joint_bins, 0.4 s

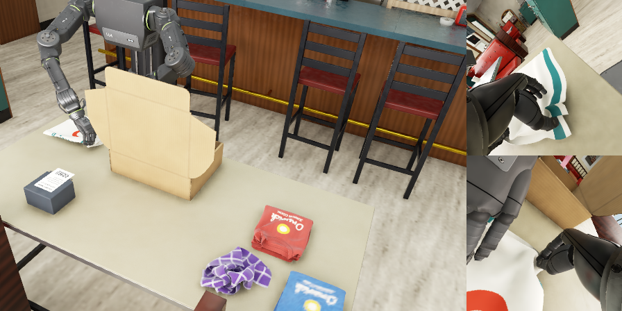R joints 71 3 -109 58 105 -30 -35, 521 110 25, 0 0 -100, 19 98 0, 0, tips 12 34 104, 17 40 105, 3 40 105, -10 37 102, -23 40 92. L joints 78 45 -123 106 86 -18 -27, 395 103 23, 0 0 -100, -13 99 0, 50, tips 13 -8 104, 17 -71 105, 3 -70 105, -11 -71 102, -23 -73 92. Torso joints 787. Base. Camera 1652 1150 1031, -77 -27 -58, -39 92 9

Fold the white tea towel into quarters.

128 128 128 128 128 128 128 0 128 128 128 128 128 128 128 128 128 128 128 128 128 128 128 133 133 129 134 131 123 126 159 128 128 128 128 128 128 128 128 128 128 128 128 128 128 128 128 128 128 128
